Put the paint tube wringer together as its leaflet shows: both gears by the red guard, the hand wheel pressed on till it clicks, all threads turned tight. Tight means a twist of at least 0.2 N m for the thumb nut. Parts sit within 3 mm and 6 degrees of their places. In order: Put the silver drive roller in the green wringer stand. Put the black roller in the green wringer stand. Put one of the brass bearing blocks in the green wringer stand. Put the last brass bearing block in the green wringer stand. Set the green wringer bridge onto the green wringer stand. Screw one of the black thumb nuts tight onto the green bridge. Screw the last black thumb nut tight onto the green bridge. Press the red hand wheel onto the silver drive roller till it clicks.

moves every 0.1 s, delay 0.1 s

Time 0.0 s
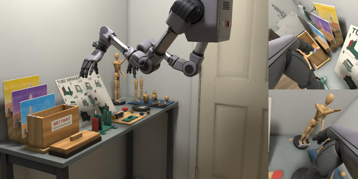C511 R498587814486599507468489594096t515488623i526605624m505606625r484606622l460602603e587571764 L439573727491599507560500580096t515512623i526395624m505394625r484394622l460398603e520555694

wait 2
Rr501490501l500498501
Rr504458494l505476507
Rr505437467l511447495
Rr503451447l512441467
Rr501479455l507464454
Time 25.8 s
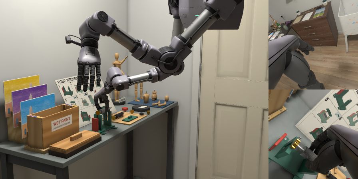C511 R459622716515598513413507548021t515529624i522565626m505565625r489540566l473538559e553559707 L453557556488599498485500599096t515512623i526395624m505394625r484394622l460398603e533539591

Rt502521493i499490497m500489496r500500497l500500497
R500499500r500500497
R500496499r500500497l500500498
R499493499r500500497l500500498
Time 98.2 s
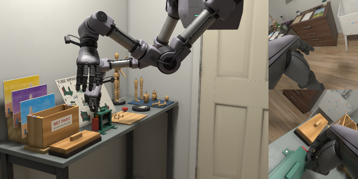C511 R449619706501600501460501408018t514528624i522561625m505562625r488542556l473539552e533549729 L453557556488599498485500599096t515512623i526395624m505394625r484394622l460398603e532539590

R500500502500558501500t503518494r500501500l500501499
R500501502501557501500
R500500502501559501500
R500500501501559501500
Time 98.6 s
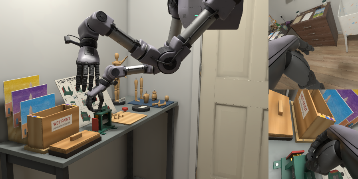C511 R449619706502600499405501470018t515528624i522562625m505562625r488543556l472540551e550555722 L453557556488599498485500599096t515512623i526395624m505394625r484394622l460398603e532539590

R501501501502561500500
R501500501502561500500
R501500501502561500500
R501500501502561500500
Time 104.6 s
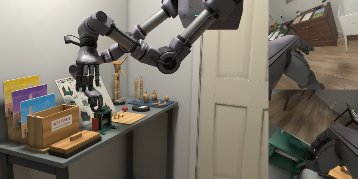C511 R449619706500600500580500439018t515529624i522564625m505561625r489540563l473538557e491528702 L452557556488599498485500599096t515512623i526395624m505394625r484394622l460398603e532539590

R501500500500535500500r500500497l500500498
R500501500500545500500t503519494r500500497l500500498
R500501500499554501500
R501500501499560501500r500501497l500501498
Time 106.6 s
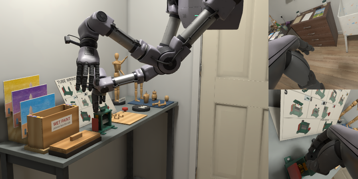C511 R449619707499600499495501600017t514529624i522563625m505561625r488542556l472540551e533556690 L453557556488599498485500599096t515512623i526395624m505394625r484394622l460398603e532539590

R500500500501562498500t504520494m500492498r500501500l500501500
R500500500500562498500
R501500500500559499500
R501500500500543499500
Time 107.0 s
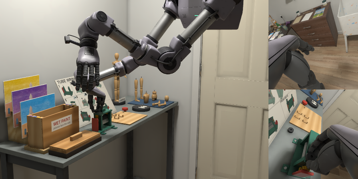C511 R449619706499600500574501567017t514529624i522563625m505561625r488543556l472540551e509544687 L452557556488599498485500599096t515512623i526395624m505394625r484394622l460398603e532539590

R501500501500520499500
R501500501
hold
Rt504518495i499491497m500493497
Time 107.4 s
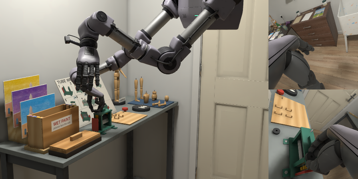C511 R449619706500600500590500544018t514529624i522563625m505560625r488543556l472540551e498536688 L452557556488599498485500599096t515512623i526395624m505394625r484394622l460398603e532539590

R500499501500498500500t502508498i500496499m500497499
R500498501500495500500t499500500i500501500m500501500
R499498502500478500500t499500500
R499496501500457500500t500500499i500501500m500501500
R500497500500444500500t501500500i500501500m500500499
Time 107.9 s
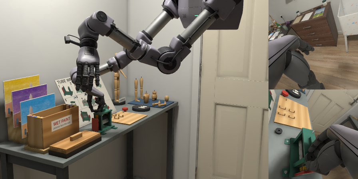C511 R449619707500600500583500556021t513527625i522564626m505562626r488543556l472540551e502539688 L452557556488599498485500599096t515512623i526395624m505394625r484394622l460398603e532539590

R500498500500441501500t501499500i500502500m500501500
R499500500500441501500t500496500i500504500m500504500
R500501499500441501500m500503500
R500501499500440501500t500498500m500503500r500499502l500499502
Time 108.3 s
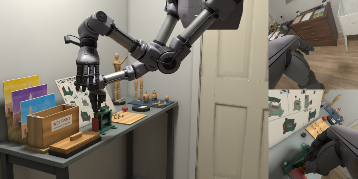C511 R449618707501600499515501599025t514525624i522567626m505564626r488543556l472540551e524553688 L452557556488599498485500599096t515512623i526395624m505394625r484394622l460398603e532539590

R500500499500439501500t500501500m500503500r500498506l500499504
R500500500500439501500r500497507l500499504
R500500499499440501500t501502500r500498506l500499505
R499500499498441501500r500499504
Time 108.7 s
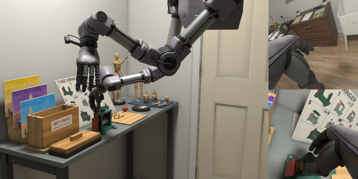C511 R449618707502600500434501575029t514524624i522569626m505568626r489541561l472539555e545559697 L453557556489599498485500599096t515512623i526395624m505394625r484394622l460398603e532539590

R499500499498440501500l500499503
R500500500498440501500l500499502
R500499500498442501500r500500501
R500499500498443501500
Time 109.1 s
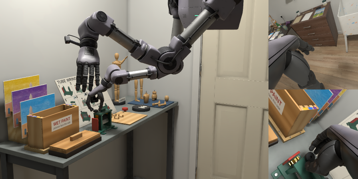C511 R449618706502600501400502500028t515525624i522569626m505568626r489540565l473538559e553557714 L453557556488599498485500599096t515512623i526395624m505394625r484394622l460398603e532539590

R499499499498442500500
R499499500498442500500
R499499499498442499500
R499499500498440499500
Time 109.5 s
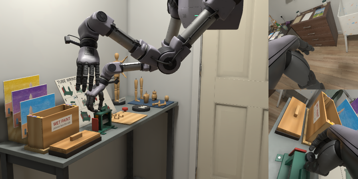C511 R449618706500600502432502427028t515525624i522569626m505568626r489540566l473538559e542551730 L453557556488599498485500599096t515512623i526395624m505394625r484394622l460398603e532539590

R499498500498441499500
R499498500498441499500
R499498499498440498500
R499498498499447498500
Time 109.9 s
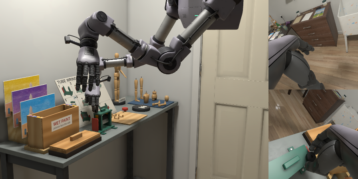C511 R449618707499600501511501401028t515526624i522569626m505569626r489540566l473538559e520546724 L453557556488599498485500599096t515512623i526395624m505394625r484394622l460398603e532539590

R500499497500460498500
R501502499500470499500
R500503499500475499500
R499502498501476499500
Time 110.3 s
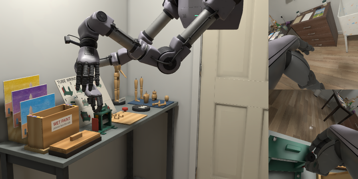C511 R449619707499600499567500425028t515526624i522569626m505569626r489540566l473538559e501537709 L453557556488599498485500599096t515512623i526395624m505394625r484394622l460398603e532539590

R499500498501483499500
R500499498500491499500
hold
hold
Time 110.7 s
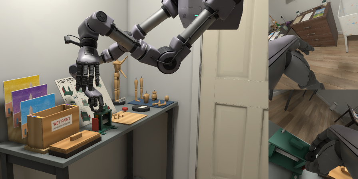C511 R449619706500600499583500444028t515526624i522569626m505569626r489540566l473538559e490527701 L452557556488599498485500599096t515512623i526395624m505394625r484394622l460398603e532539590

R500500499
Re503503501
Re503503501
hold
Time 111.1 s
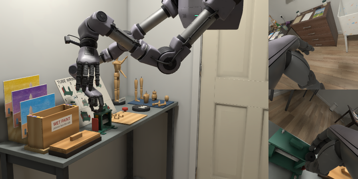C511 R449619706500600499583499444028t515525624i522569626m505569626r489540566l473538559e490527701 L452557556488599498485500599096t515512623i526395624m505394625r484394622l460398603e532539590

Rt500502500i500497500m500497500
Rt500505500i499494500m500494500
hold
Rt500499500i499494500m500494500
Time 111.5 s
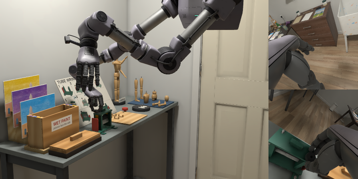C511 R449619706500600499583499444024t515526624i522566626m505566626r489540566l473538559e490528701 L452557556488599498485500599096t515512623i526395624m505394625r484394622l460398603e532539590

Ri500498500
Rt500508498i500496499m500497498r500500499
Rt501517496i500494498m500495497r500500497l500500498
Rt502523493i499491496m500492495
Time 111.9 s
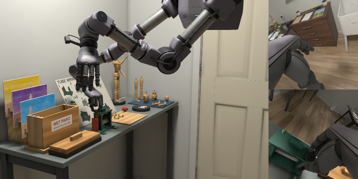C511 R449619706501600499583499444021t515526624i522562626m505562626r489540566l473538559e490528701 L453557556488599498485500599096t515512623i526395624m505394625r484394622l460398603e532539590

R500500500500504500500m500491496r500500497l500500497
R500500500500515500500i499490497m500490496r500500497
R500500500500525500500r500500497l500500498
R500500500500529500500r500500497l500500498
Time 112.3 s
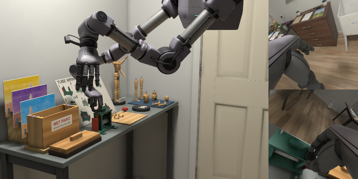C511 R449619706500600500577499437018t515529624i522562625m505562625r489540562l473538556e494532704 L452557556488599498485500599096t515512623i526395624m505394625r484394622l460398603e532539590

R500500500500534500500
R499500500500545501500r500501497l500501498
R499500500500555501500
R499500500500559500500l500501498
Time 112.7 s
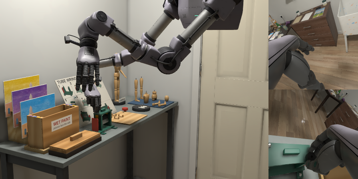C511 R449619706500600501536501407018t515529624i522562626m505562625r489540558l473538554e510543717 L452557556488599498485500599096t515512623i526395624m505394625r484394622l460398603e532539590

R499500501499561500500r500501499l500501498
R500501501499561501500
R500501501500561502500
R500500501500559501500r500502499l500501499
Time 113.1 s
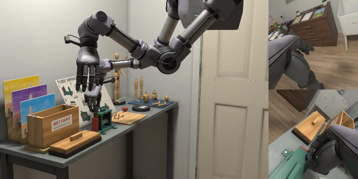C511 R449619706502600500453501412018t515529624i522562626m505562625r488542556l472539552e535549730 L453557556488599499485500599096t515512623i526395624m505394625r484394622l460398603e532539590

R500500501501558501500
R500501501501559501500
R500501501501558501500
R500501501502559500500
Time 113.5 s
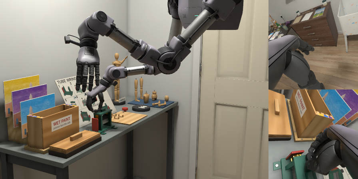C511 R449619706501600499403501476018t515529624i522562626m505562625r488543556l472540551e551556721 L453557556488599498485500599096t515512623i526395624m505394625r484394622l460398603e532539590

R500501501502560500500
R501501501502560500500
R501500501502561499500
R501500501502562499500
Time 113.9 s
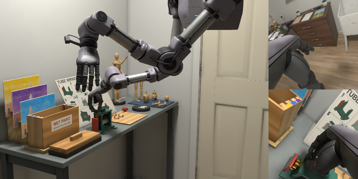C511 R449619706500600498418501557018t515529624i522562626m505562625r488543556l472540551e550559702 L453557556488599498485500599096t515512623i526395624m505394625r484394622l460398603e532539590

R501501501502561499500
R501501500502560498500
R501500500501561498500
R501500500501561499500
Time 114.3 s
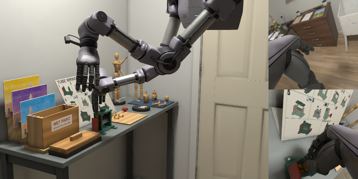C511 R449620707499600499492501600018t515529624i522562626m505562625r488543556l472540551e532555690 L452557556488599498485500599096t515512623i526395624m505394625r484394622l460398603e532539590

R501500500500560499500
R501500500500560498500
R503501499499557499500
R502500499500536499500
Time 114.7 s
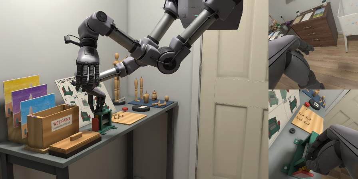C511 R449619707500600500571500570018t514529624i522561625m505562625r488543556l472540551e507543687 L452557556488599498485500599096t515512623i526395624m505394625r484394622l460398603e532539590

R501500499500514499500
R501500499
hold
hold
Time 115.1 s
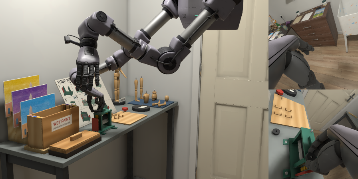C511 R449619707501600500590499543018t515528624i522561625m505562625r488543556l472540551e497535688 L452557556488599498485500599096t515512623i526395624m505394625r484394622l460398603e532539590

R501499500499496500500t502516496i499493498m500493497
R500498500499490500500t501505499i500497499m500498499
R499497500500472500500t499500500i500501500m500501500
R499496500500452501500t499500500
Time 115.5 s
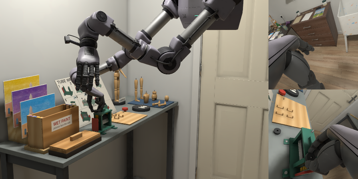C511 R449619707501600500587500548019t516527625i522562625m505562625r488543556l472540551e499537688 L452557556488599498485500599096t515512623i526395624m505394625r484394622l460398603e532539590

R500497500500443501500t499500500i500501500m500501500
R500498500500440501500t499499500m500501500
R498499500500440501500t500497500i500502500m500503500
R500499500501439501500t500496499i500503499m500504499
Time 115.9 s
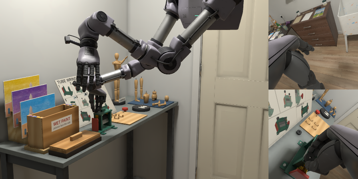C511 R449618707501600499533501595023t515526625i522564626m505564626r488543556l472540551e520550687 L453557556489599498485500599096t515512623i526395624m505394625r484394622l460398603e532539590

R500499500501439501500t500498500m500503500
R500499500500440501500t500501500i500503500m500503500r500498504l500498504
R499498500500440502500r500499505l500499504
R500498500500439502500m500501500r500499505l500499504
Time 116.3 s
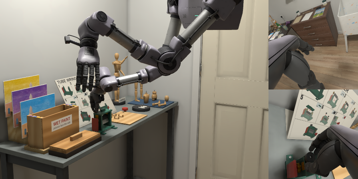C511 R449619706502600499450502586029t515524624i522567625m505568625r488543556l472540552e541558694 L453557556489599498485500599096t515512623i526395624m505394625r484394622l460398603e532539590

R500498500500439502500r500499505l500499505
R500497500500440502500r500499505
R500497500500441502500r500499504l500499503
R500497500499441502500r500499502
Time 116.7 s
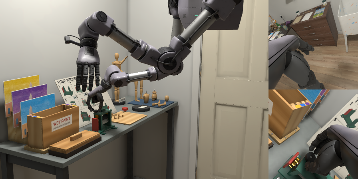C511 R449619706502600500402502520028t515525624i522568625m505569625r489541564l473538558e552558710 L453557556488599498485500599096t515512623i526395624m505394625r484394622l460398603e532539590

R500498501499442501500r500499501
R500497501499443501500
R500497500499442501500
R499497500499440501500
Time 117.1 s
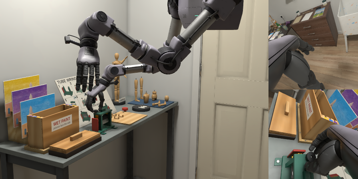C511 R449619706502600501419502442028t515525624i522568625m505569625r489540566l473538559e546553727 L453557556488599498485500599096t515512623i526395624m505394625r484394622l460398603e532539590

R499498500499439501500
R499498501499440500500
R500501501499440500500
R500503500499441500500
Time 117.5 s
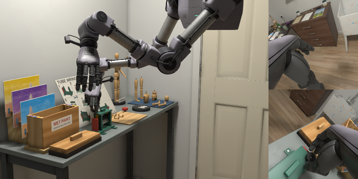C511 R449619707500600501490501400028t515525624i522568625m505569625r489540566l473538559e525547727 L453557556488599498485500599096t515512623i526395624m505394625r484394622l460398603e532539590

R501502500499458500500
R501500499500482500500
hold
R501500500501499500500
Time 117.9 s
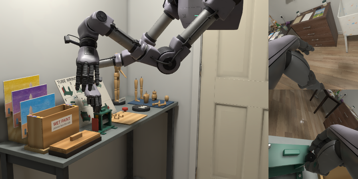C511 R450619706500600499546499411028t515525624i522568625m505569625r489540566l473538559e508541715 L452557556488599498485500599096t515512623i526395624m505394625r484394622l460398603e532539590

hold
Rt500501500i500498500m500499500
Rt500505500i500495500m500495500
Ri499494500
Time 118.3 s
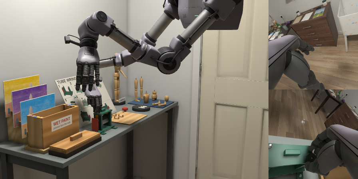C511 R450619706500600500546500411028t515525624i522568626m505568625r489540566l473538559e508542715 L453557556488599498485500599096t515512623i526395624m505394625r484394622l460398603e532539590

Rt500501500i499494500m500495500
R500500500t500499500i499494500m500495500
Ri499494500m500499500
Rt500507499i500497499m500498499
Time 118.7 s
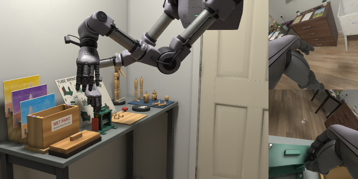C511 R450619706500600500546500411021t515526625i522561626m505563626r489540566l473538559e508542715 L453557556488599498485500599096t515512623i526395624m505394625r484394622l460398603e532539590

Rt502524493i499491496m500491496r500500498l500500499
Rt504536485i499484493m500484492r500500497l500500497
Rt503530488i499486494m500486493r500500497
R499500499500501500500r500500497l500500498
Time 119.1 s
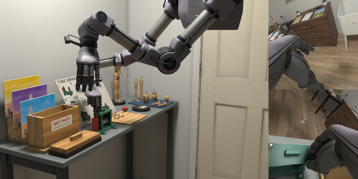C511 R450619707500600500546500411016t515530624i522560625m505562625r489540564l473538557e508542715 L453557556488599498485500599096t515512623i526395624m505394625r484394622l460398603e532539590

R499500499500514500500i499486494r500500497l500500498
R499501499500530500500t503530488i499485494m500485493r500500497l500500498
R499501499500541500500t504533485i499483493m500484492r500500497l500500498
R499500499500543500500t504536483i498481492m500481491r500501497l500501498
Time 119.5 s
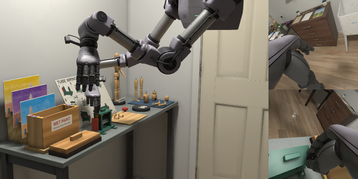C511 R450620706501600500520500402016t515530624i522560625m505563625r489540560l473538555e514544719 L453557556488599498485500599096t515512623i526395624m505394625r484394622l460398603e532539590

R499500499500543501500t505537482l500501498
R499500499500544501500r500501498l500501498
R498500500500543501500m500481490r500501499
R498500500500543501500
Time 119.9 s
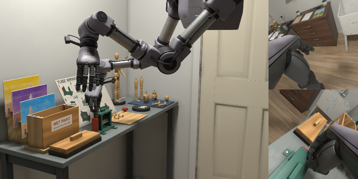C511 R450620706501600500460501408016t514530624i522559625m505563625r488541557l473539552e532549729 L453557556488599498485500599096t515512623i526395624m505394625r484394622l460398603e532539590

R498500500500544501500r500501499l500501499
R498500501500544501500
R498500501500543501500
R497500502501542500500
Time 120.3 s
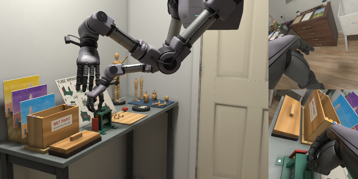C511 R450620705501600499414500449016t511530624i521558625m505564625r488542556l472540551e546553727 L453557556488599498485500599096t515512623i526395624m505394625r484394622l460398603e532539590

R497500502501530500500t512538482m500478489r500501500l500501500
R498500503
Rt516539482i499485494
hold
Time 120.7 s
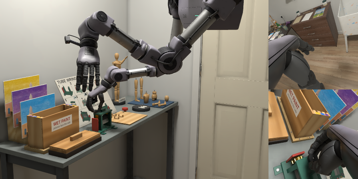C511 R449620705500600499402500480016t507530623i521557624m505564625r488543556l472540551e552556719 L453557556488599498485500599096t515512623i526395624m505394625r484394622l460398603e532539590

R499500504501502500500
R499500504501520499500t516539481i499484492
R498500504501541499500
R498500504501538500500t517539481
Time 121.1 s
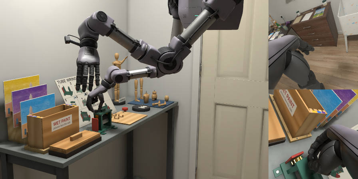C511 R449620705500600499400500498016t509530624i521558625m505564625r488543556l472541551e553557716 L453557556488599498485500599096t515512623i526395624m505394625r484394622l460398603e532539590

R499500504501519500500
hold
R502500506501502499500t497527486i499485494m500479491
Rt495518490
